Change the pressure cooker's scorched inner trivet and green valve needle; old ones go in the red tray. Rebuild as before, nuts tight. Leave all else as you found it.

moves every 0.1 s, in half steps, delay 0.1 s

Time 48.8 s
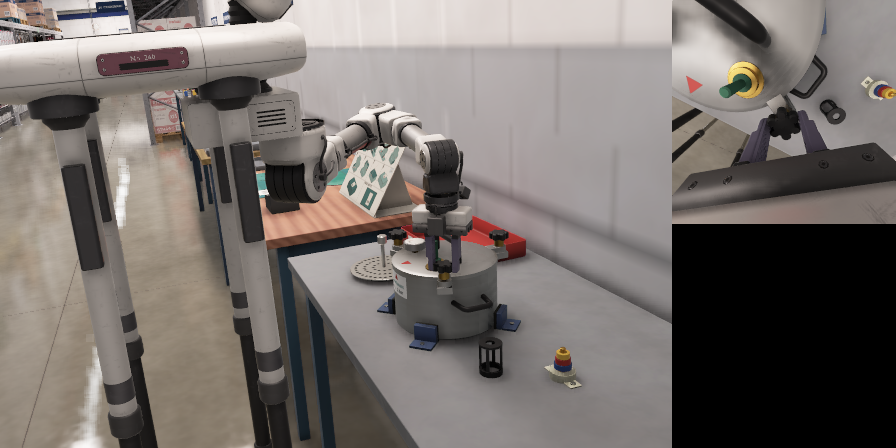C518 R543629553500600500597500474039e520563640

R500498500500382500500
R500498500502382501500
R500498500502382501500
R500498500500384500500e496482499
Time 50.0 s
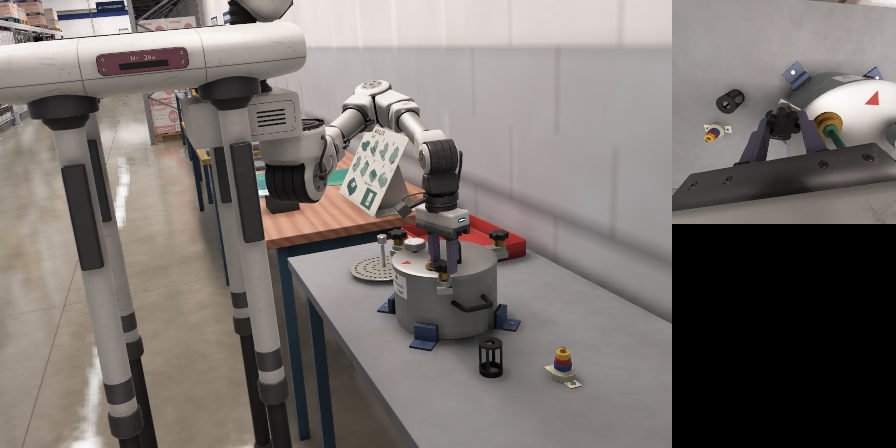C518 R543629553500600500437500578039e518550638

R502498501502432501500e501488496
R500498500500474500500
hold
hold
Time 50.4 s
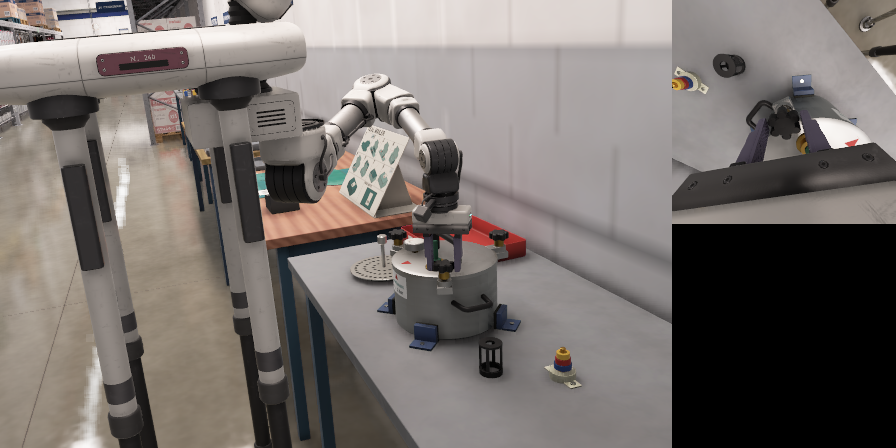C518 R543629553500600500406500535051e518547637

hold
R500502500502508501500
R500500500500548500500
R500500500500592500500
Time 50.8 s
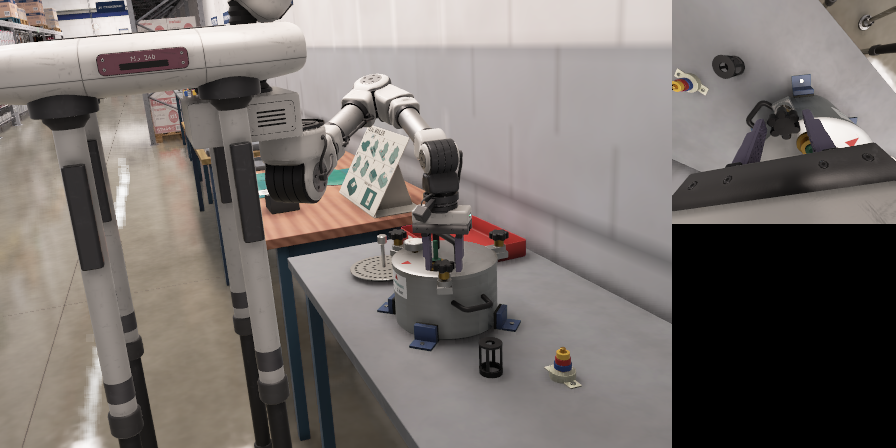C518 R543629553500600501409500541051e518547637

R499500502500614500500
R500500500500618500500
R500500500500618500500
R500500500500616500500
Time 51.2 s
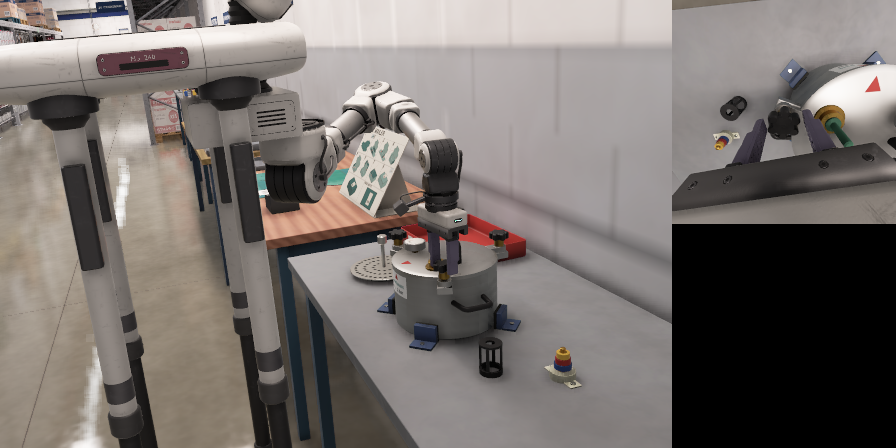C518 R543629553500600500480500598051e519553639

R500500500500616500500e505530504
R500500500500618500500
R500500500500618500500
R500500500500616500500
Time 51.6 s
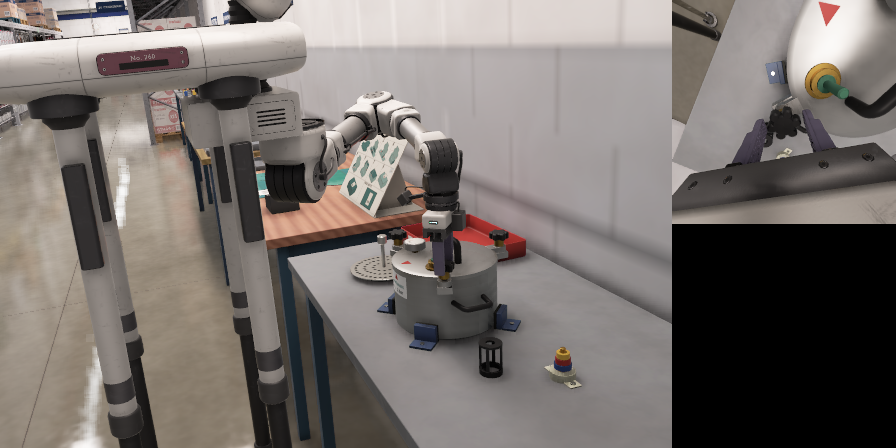C518 R543628553500600500562500578051e519558640

R500500500500616500500
R500500500500618500500
R500500500500618500500
R500500500500618500500e504526499
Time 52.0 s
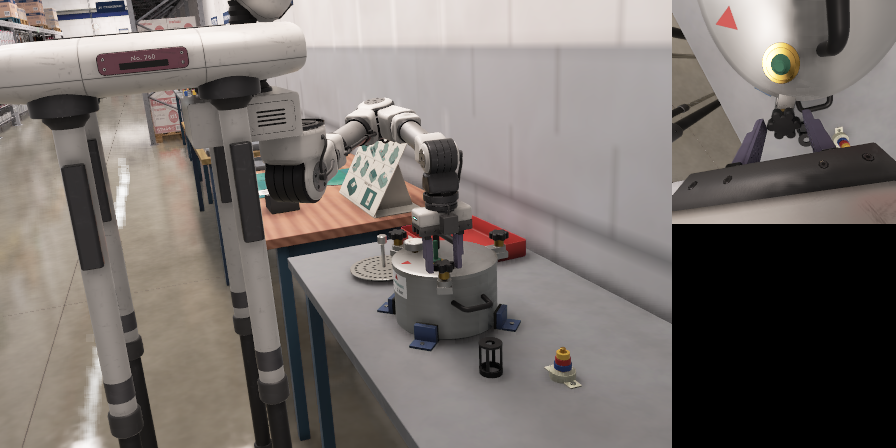C518 R543628553500600500600500503051e520562640

R500502500500618500500
R500502500500616500500
R500500500502616501500
R500500500502618501500
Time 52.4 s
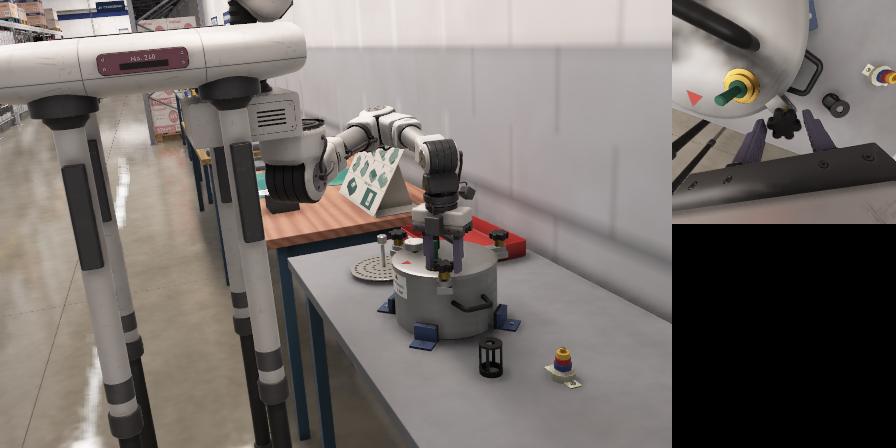C518 R543629553500600500575500433051e520566641

R500500500499618502500
R500500500499616502500
R500500500500616500500
R500500500500618500500e501518502
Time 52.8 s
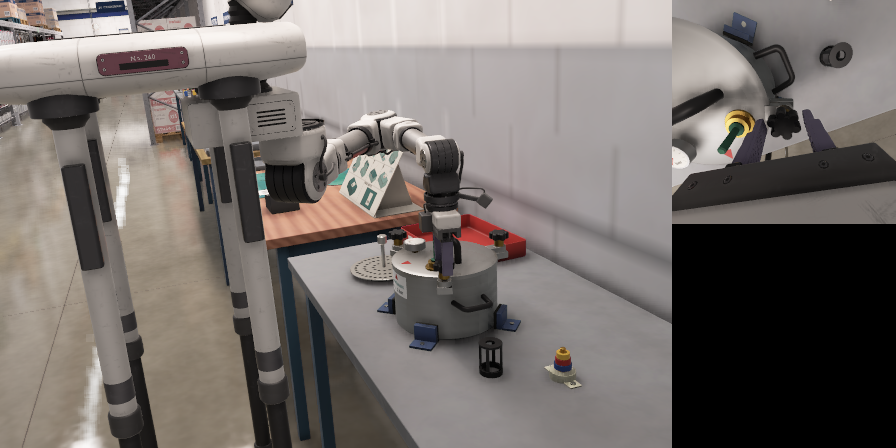C518 R543629553499600501497501400051e521568641

R500500500500618500500
R500500500500610500460
R500500500500568500460
R500500500500524500460
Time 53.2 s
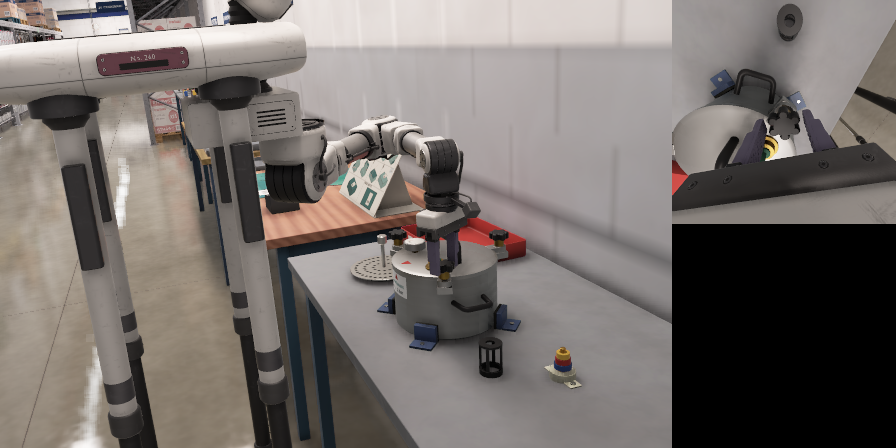C518 R543629553500600501425500434051e521571641

R500500500500504500500
R500500500500500500460
R500500500500500500490
R500500500500500500490
R500500500500500500490
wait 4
R500500500500452500500
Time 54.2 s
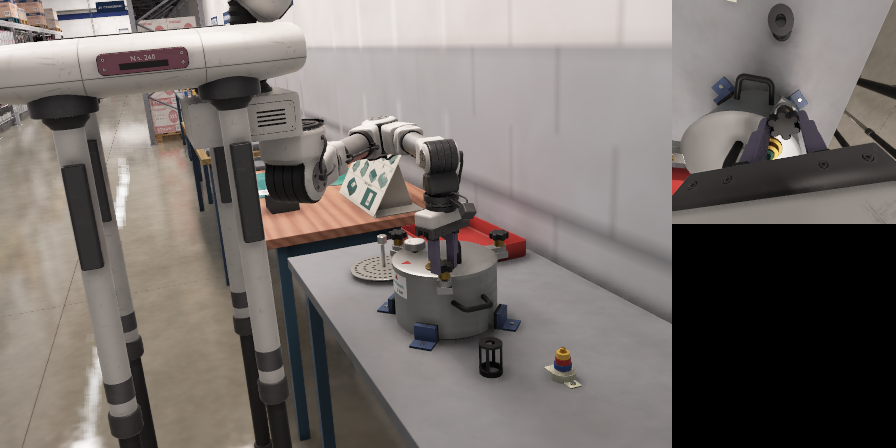C518 R543629553500600501422500437039e521572641

R500500500500406500500
R500500500500388500500e498490501
R500500500500386500500
R500500500500386500500
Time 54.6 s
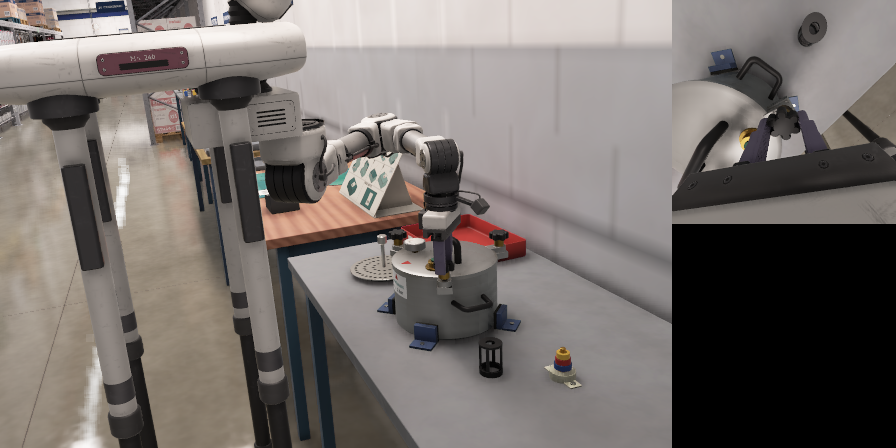C518 R543629553500600501466500406039e521570641

R500500500500386500500
R500500500500386500500e498488499
R500500500500386500500
R500500500502386501500
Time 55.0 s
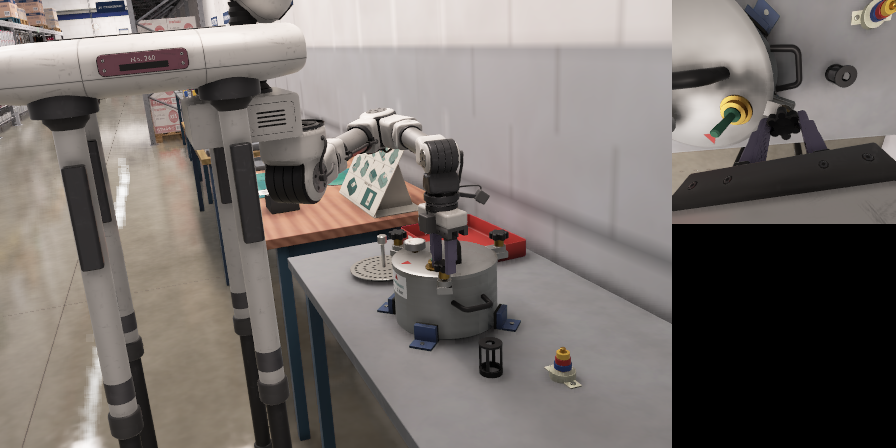C518 R543629553500600500549500413039e520567641

R500500500502386501500
R500500500500386500500e499486496
R500500500502386501500
R500500500502386501500
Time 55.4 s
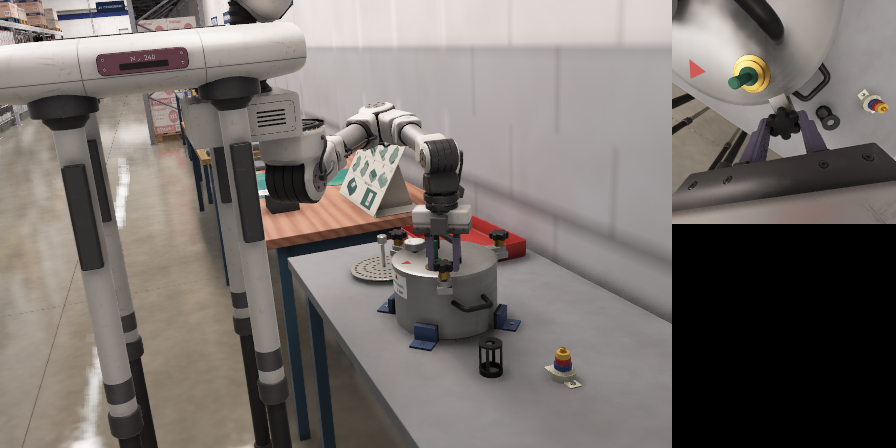C518 R543628553500600500598500479039e520563640

R500500500500386500500
R500500500500386500500
R500500500502386501500e501484498
R500500500500386500500
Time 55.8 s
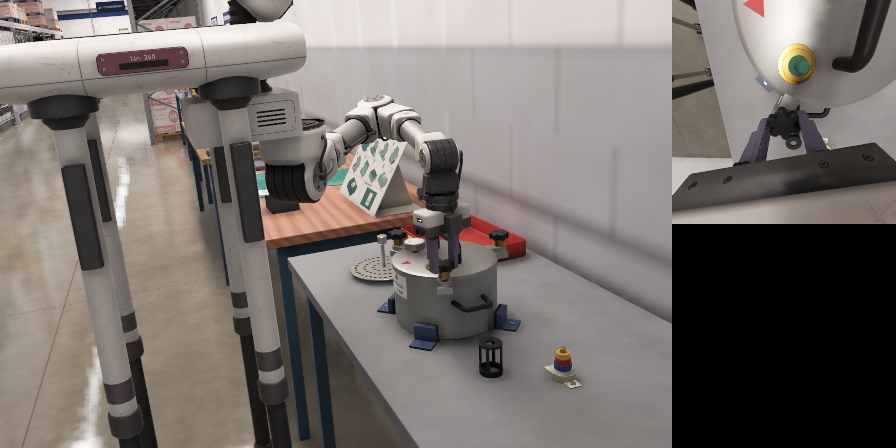C518 R543628553500600500574500567039e519558640

R500500500500386500500
R500500500502386501500
R500498500500386500500
R500498500500386500500
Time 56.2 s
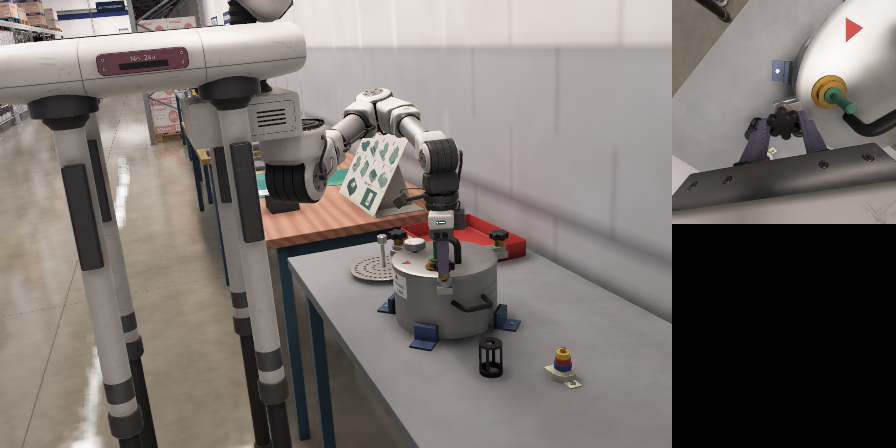C518 R543628553500600500499500600039e519553639

R500498500502386501500
R500498500500386500500e498478493
R500498500500394500500
R500496500502432501500
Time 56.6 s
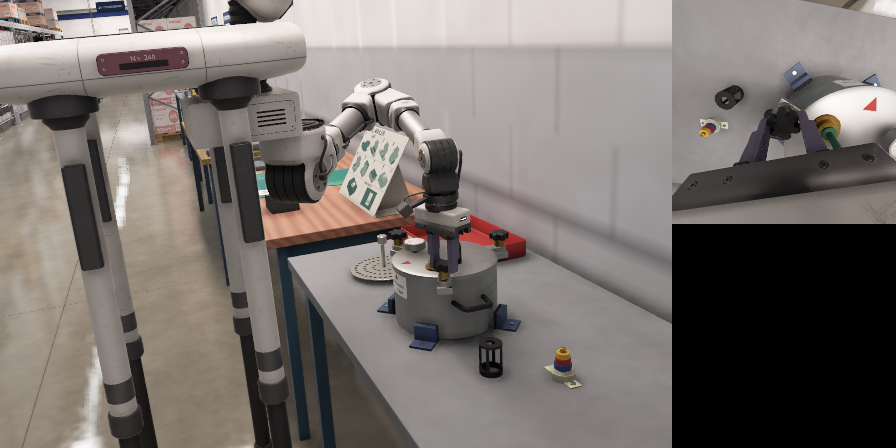C518 R543628553500600500425500566039e518548637

R500494500
R500494500500496500500
hold
hold
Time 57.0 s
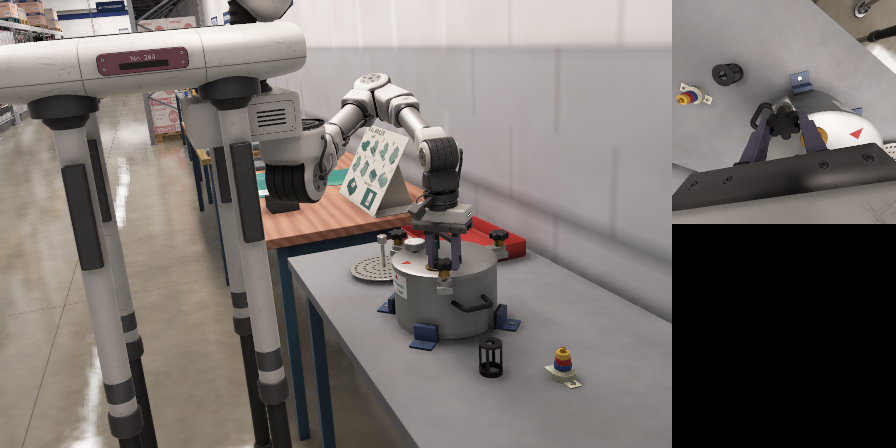C518 R543627553500600501413500549039e518547637

hold
R500484500
R503466503500502500500
R514446517500514500500
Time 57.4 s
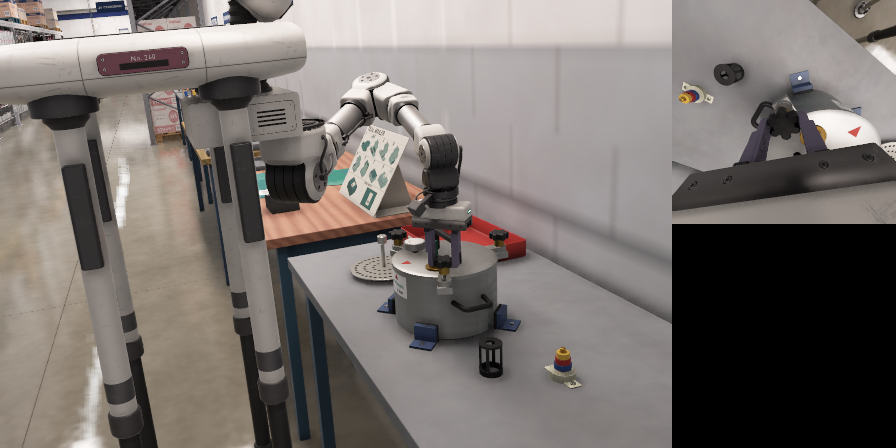C518 R543625553500600501413500549039e518546637

R528434533500528500500
R546440555500544500500e456516529
R558452571499556502500e461534532
R565466578499562502500
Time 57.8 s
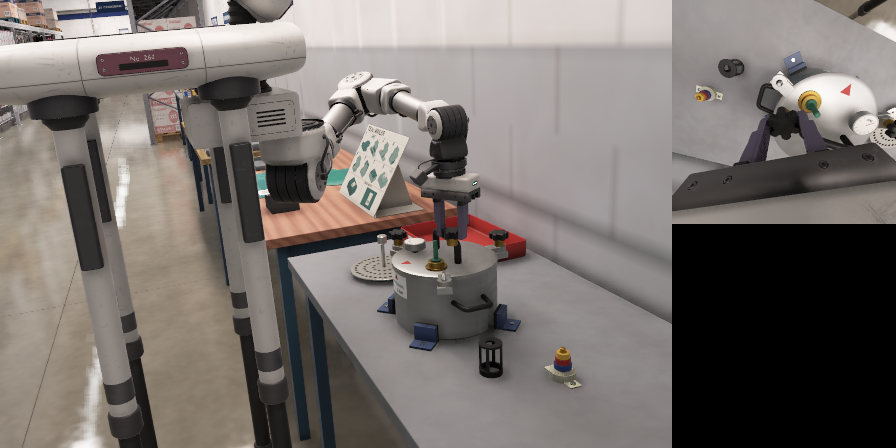C518 R550612561500600500428500569039e510545641

R568476581500566500500
R569486583501568498500
R569494583501568498500
R569504583501568498500
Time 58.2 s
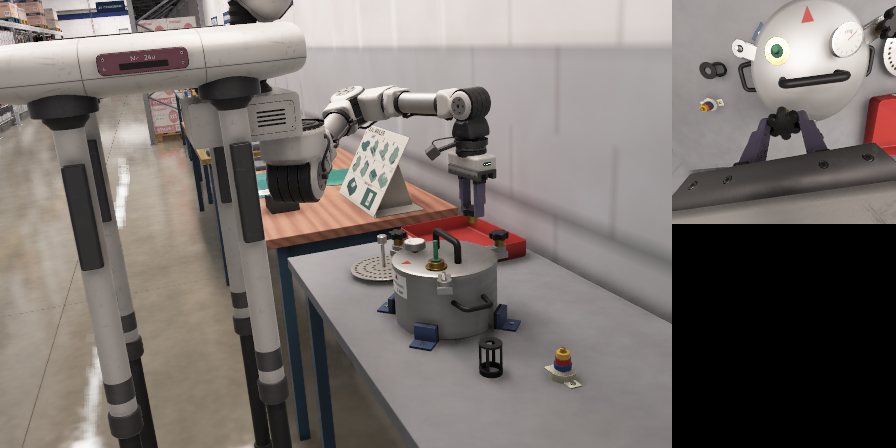C518 R565608579500600500469500595039e504554646

R569512583501568498500
R568522581502568499500
R567530578502566499500
R565542576502564501500
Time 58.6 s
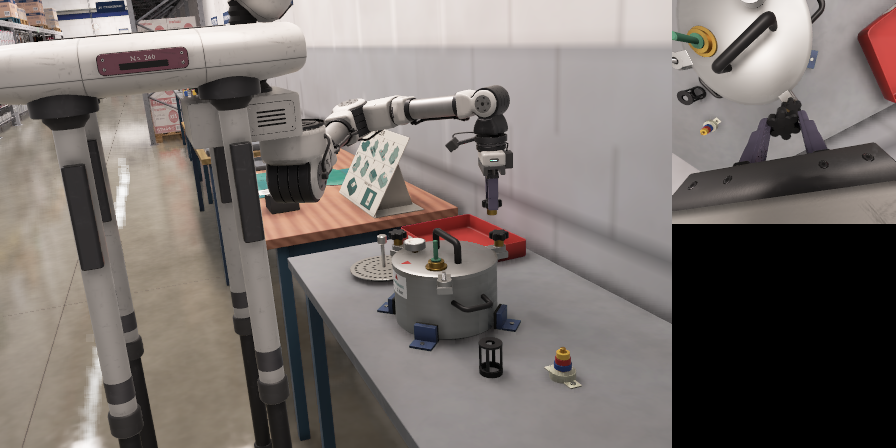C518 R580611596500600500518500598039e505561648

R562552573500560500500
R557562567501556498500
R553572562501552498500
R547582554502546499500
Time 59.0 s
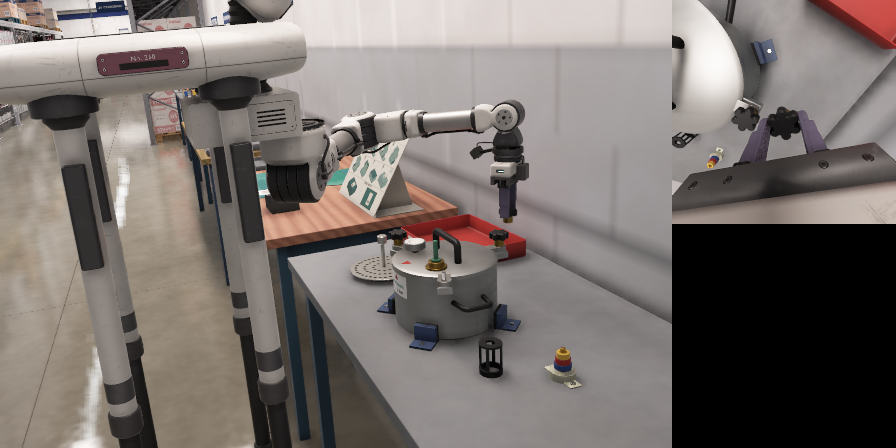C518 R593622611499600499558501581039e509569647

R541592545502538499500
R533598535501530498500
R525602528501524498500
R517606520501518498500
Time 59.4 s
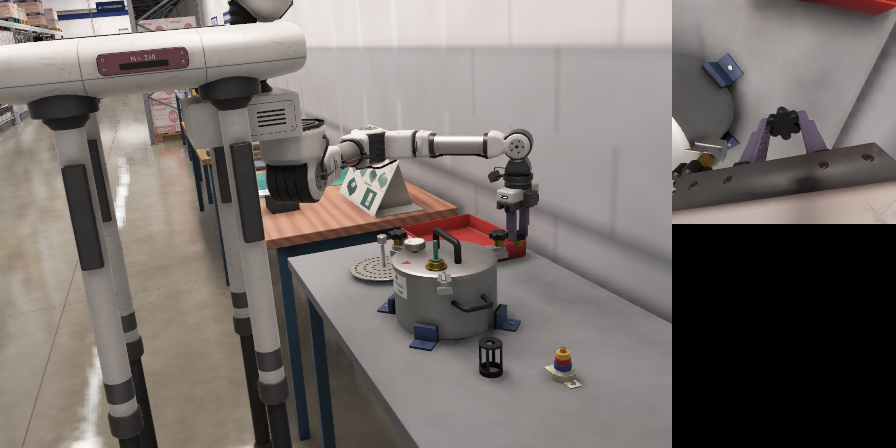C518 R601642621499600500577501564039e513578645

R513606512501512498500e512554489
R507592506500508500500e510550488
R503574503e507538490
R500550500e502524494
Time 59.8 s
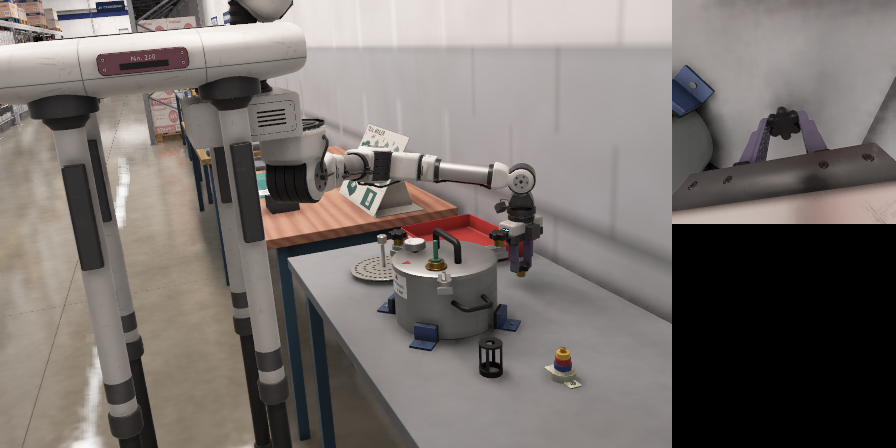C518 R603663623499600499582501557039e515589643

R500528500e501516496
R500510500
R500506500
hold
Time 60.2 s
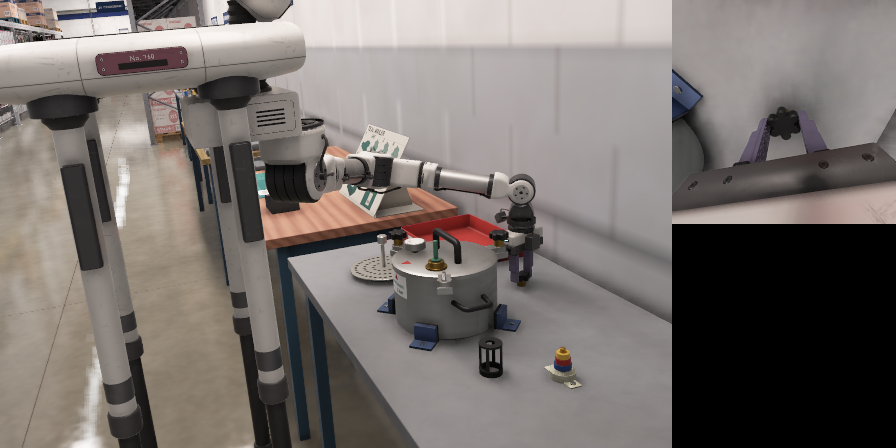C518 R603667623500600500582500557039e516593642

hold
R500502500
hold
hold
hold
R500500500
hold
hold
hold
R500500500500500500513
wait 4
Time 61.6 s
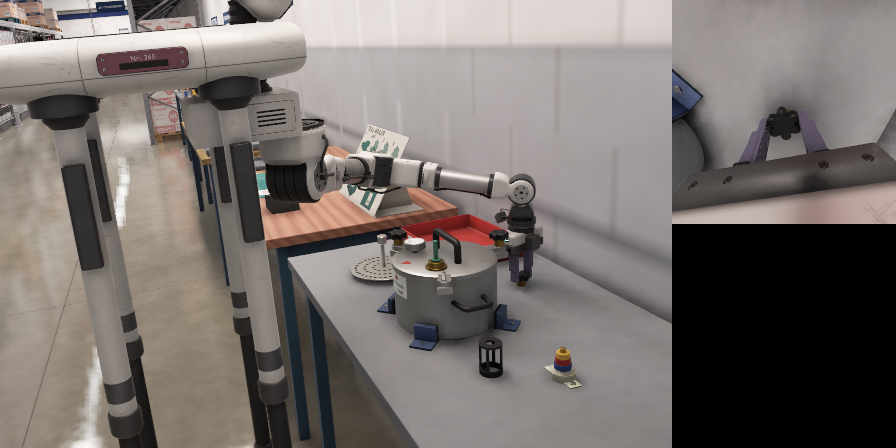C518 R603667623500600500582501557041e516593642

hold
hold
hold
R500488500
R500472500
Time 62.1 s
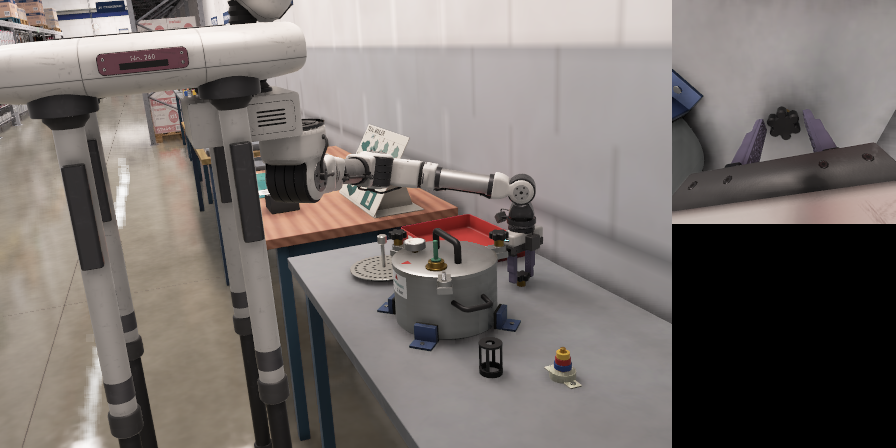C518 R603666623500600500582501557052e516592642

R500444500502502501500
R499420498500506500500
R495404494500516500500
R491400489500528500500
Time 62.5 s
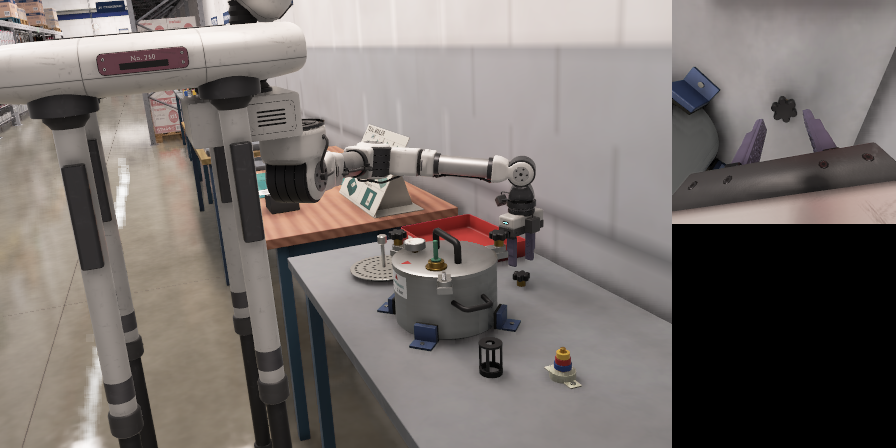C518 R603651623500600500585500552052e515584644

R487400480500546500500
R483404474500564500500
R476416468499582502500
R471428464499594502500e488470505
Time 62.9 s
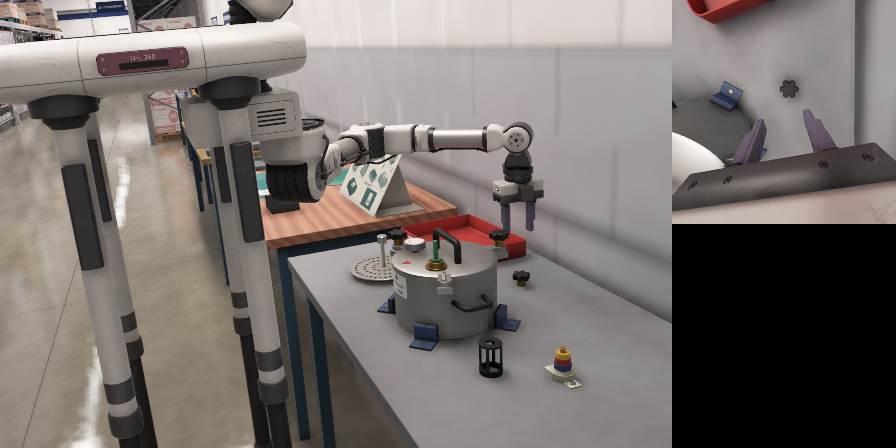C518 R600632619500600501598500518052e513575645

R470444462498600501500e488482505
R470458462498602501500e488488505
R472470460500602500500
R472480460500602500500
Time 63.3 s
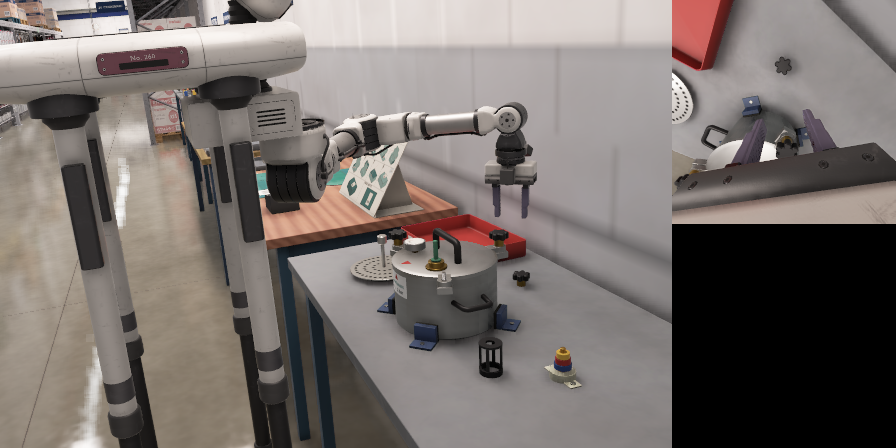C518 R593621610500600500584500446052e510570647

R470488462499602502500
R470494462499602502500
R470502460500602500500
R472508462500596500500
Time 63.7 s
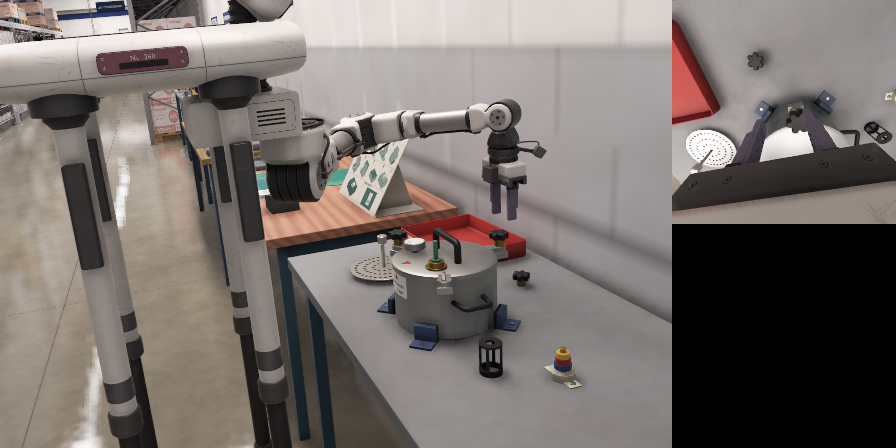C518 R585619601500600501514501401052e508570647

R479514473499572502500
R488516484499546502500
R494512492500524500500
hold
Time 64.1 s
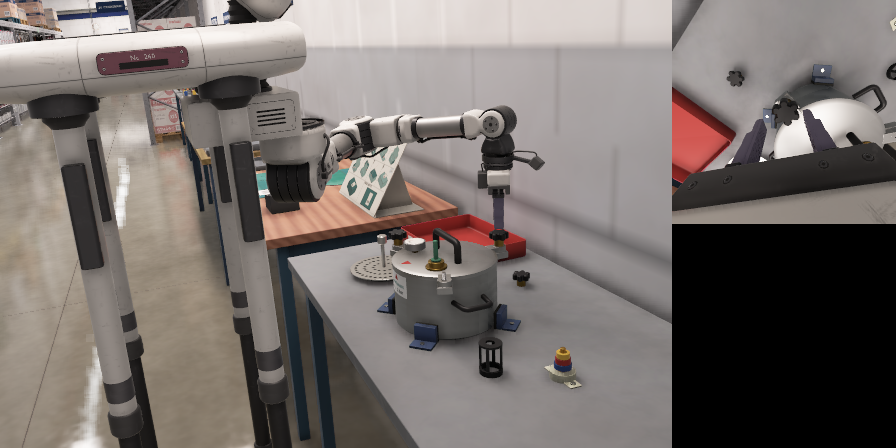C518 R582621597500600501476501403052e508571648

hold
hold
hold
R502516499
R502530499
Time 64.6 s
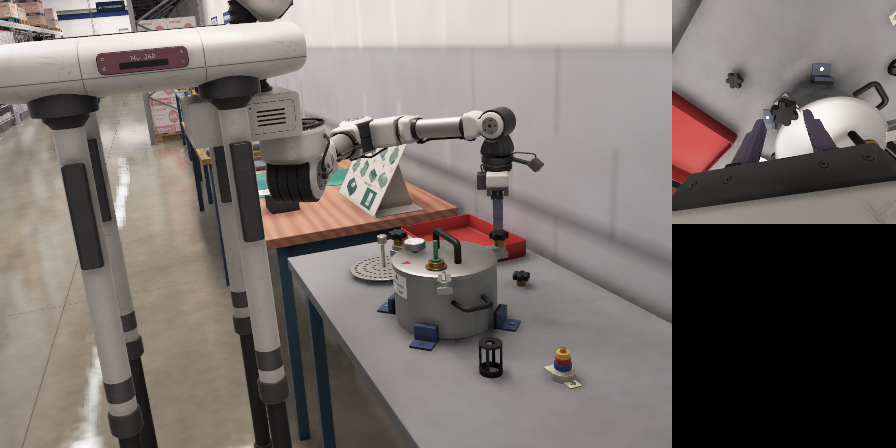C518 R582623597500600501475501403052e507572648

R502536499e502526501
R500532500
R500520500
R500506500
